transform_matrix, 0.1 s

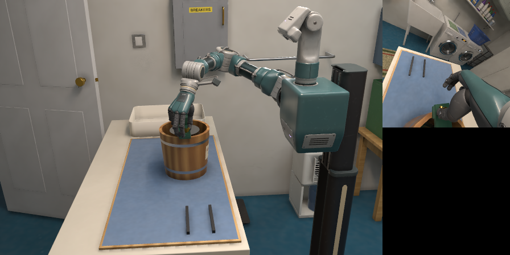R 465 -44 241, 0 0 -100, 50 86 0, 51, tips 13 10 124, 23 77 126, 6 77 125, -10 40 66, -22 39 59. Base. Camera 482 1147 729, -3 -93 -37, -100 4 -3
matrix: -0.865 0.502 0.004 0.465 0.502 0.865 -0.005 -0.044 -0.006 -0.002 -1.000 0.241; gripper: 0.051; thumb: 0.013 0.010 0.124; index: 0.023 0.077 0.126; middle: 0.006 0.077 0.125; ring: -0.010 0.040 0.066; little: -0.022 0.039 0.059
base: 0.000 0.000 0.000

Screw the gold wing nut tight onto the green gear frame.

matrix: -0.864 0.504 0.004 0.463 0.504 0.864 -0.002 -0.061 -0.004 0.001 -1.000 0.242; gripper: 0.046; thumb: 0.018 0.016 0.124; middle: 0.006 0.077 0.126; little: -0.021 0.039 0.060
